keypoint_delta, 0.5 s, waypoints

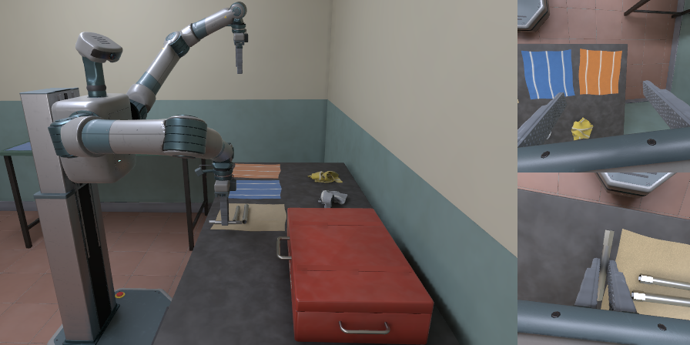R -129 576 1182, 0 100 0, 2 0 100, 14. L -98 57 1826, -2 98 21, -10 -21 97, 128. Base. Camera 625, 0 31 95, 100 1 0

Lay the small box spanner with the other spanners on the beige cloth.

R520489555488501517509501483 L500500500501500500501500500 B500500500
